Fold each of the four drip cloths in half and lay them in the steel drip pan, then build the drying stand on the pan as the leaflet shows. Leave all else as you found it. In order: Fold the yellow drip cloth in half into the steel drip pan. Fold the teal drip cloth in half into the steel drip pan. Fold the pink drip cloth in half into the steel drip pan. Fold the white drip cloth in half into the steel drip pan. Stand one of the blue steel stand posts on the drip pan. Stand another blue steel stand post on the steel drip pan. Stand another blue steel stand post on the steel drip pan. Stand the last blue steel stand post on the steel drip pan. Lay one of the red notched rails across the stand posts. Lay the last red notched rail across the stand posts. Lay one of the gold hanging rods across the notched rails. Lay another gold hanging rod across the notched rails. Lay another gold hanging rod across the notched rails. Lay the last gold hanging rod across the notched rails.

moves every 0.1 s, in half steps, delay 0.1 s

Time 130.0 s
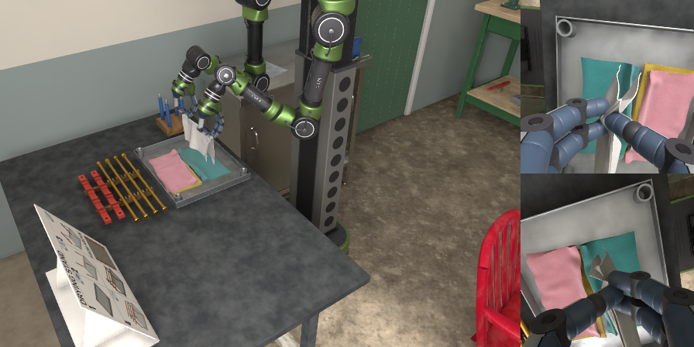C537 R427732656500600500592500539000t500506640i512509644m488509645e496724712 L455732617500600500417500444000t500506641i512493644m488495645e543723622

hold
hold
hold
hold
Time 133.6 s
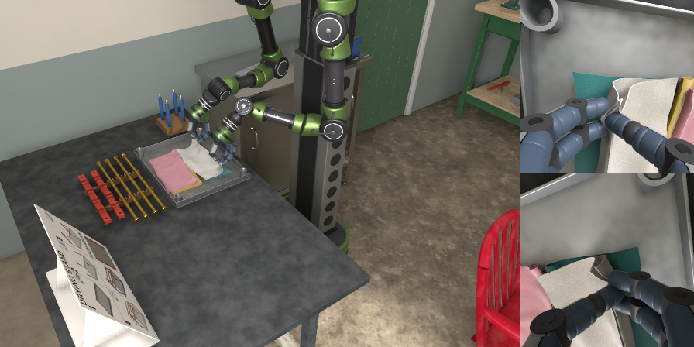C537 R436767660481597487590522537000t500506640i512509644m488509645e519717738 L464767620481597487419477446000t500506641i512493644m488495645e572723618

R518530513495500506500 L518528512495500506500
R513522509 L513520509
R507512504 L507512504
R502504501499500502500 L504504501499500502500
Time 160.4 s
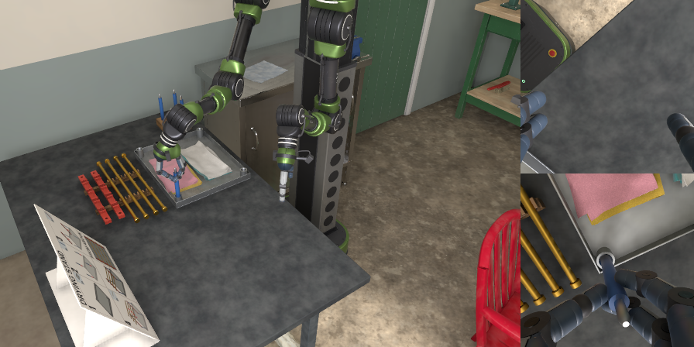C537 R426747570508600502596492525000t500493642i512515646m488501643e471700653 L522739547499600500482500402112t500566646i512436646m488436647e564723630

hold
Rt500517491i500478490m500490494
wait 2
R501496502
R501494502
R501492502
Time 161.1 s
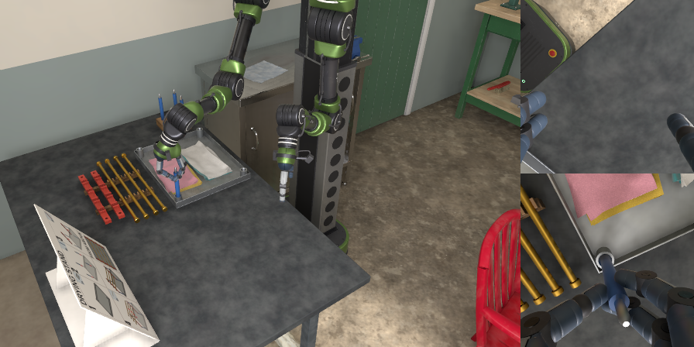C537 R426746570508600502596492525000t500493642i512515646m488500643e472700653 L522739547499600500482500402112t500566646i512436646m488436647e564723630

R501490502
hold
hold
hold
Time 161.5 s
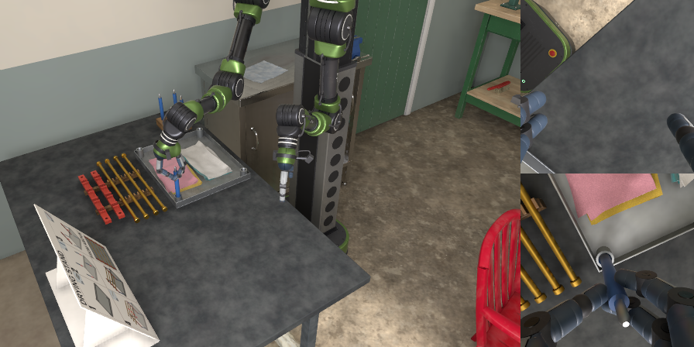C537 R426746570508600502596492525000t500493642i512515646m488500643e471700653 L522739547499600500482500402112t500566646i512436646m488436647e564723630

hold
R501500502
R501504502
R501506502
R501506504t500513494i500483494m500493497
Rt500504498i500494498m500498499
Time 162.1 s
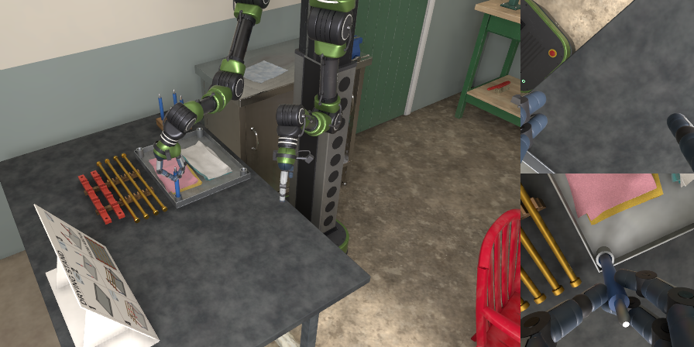C537 R426746570508600502596492525000t500493642i512515646m488500643e471700653 L522739547499600500482500402112t500566646i512436646m488436647e564723630

Rt500499500i500501500m500501500
Rt500498500i500502500m500502500
R501498502t500497500i500503500m500503500
Rt500496500i500503499m500505500
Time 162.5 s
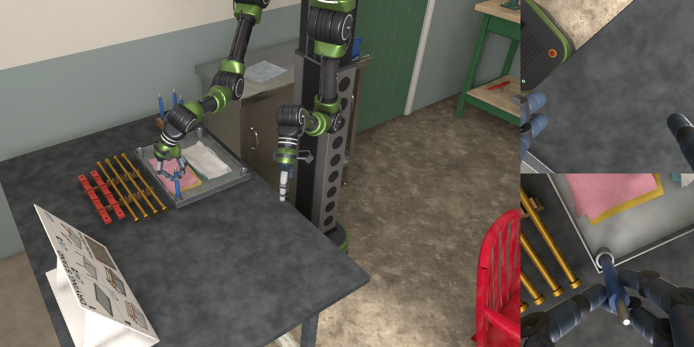C537 R426747570508600501596492525003t500491642i512519647m488502644e472701654 L522739547499600500482500402112t500566646i512436646m488436647e564723630

Rt500486502i500511499m500521502
Rt500486502i500511499m500524502
Rt500488502i500506500m500519502
Rt500493501i500500501m500509501
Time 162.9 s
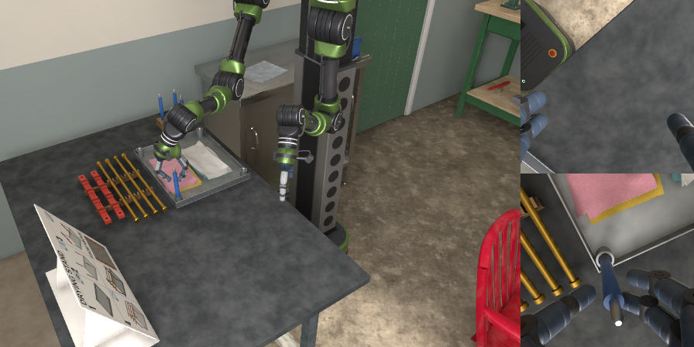C537 R426747570508600501596492525031t500477644i512528646m488523646e471701654 L522739547499600500482500402112t500566646i512436646m488436647e564723630

Rt500496501m500503501
Ri500498500
R501496502
R501482502
R501466502
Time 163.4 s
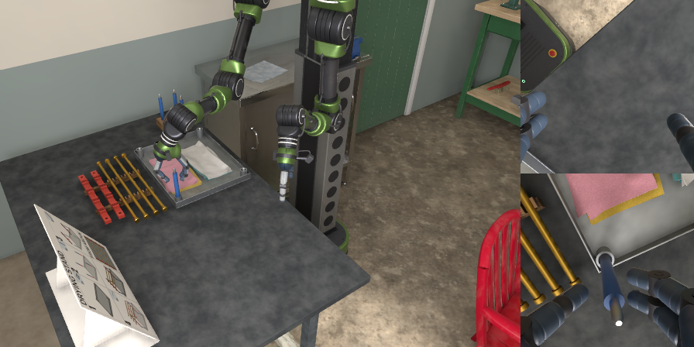C537 R426747570508600501596492525035t500474645i512526647m488526647e471700653 L522739547499600500482500402112t500566646i512436646m488436647e564723630

R501452504
R501446504
R501446504
R501448502
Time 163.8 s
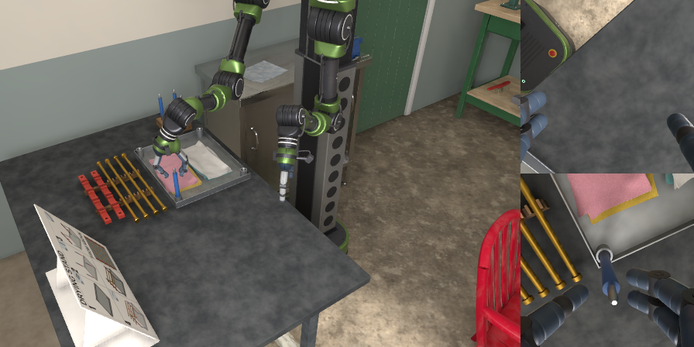C537 R426739570508600501596492525035t500474645i512526646m488526647e471700653 L522739547499600500482500402112t500566646i512436646m488436647e564723630

R501462502
hold
hold
hold
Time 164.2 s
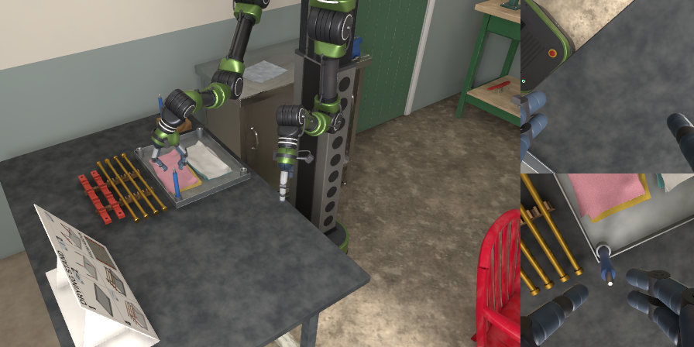C537 R426734570508600501596492525035t500474645i512526646m488526647e471699652 L522739547499600500482500402112t500566646i512436646m488436647e564723630

hold
R500490515
R500480527
R497470540
R497468547
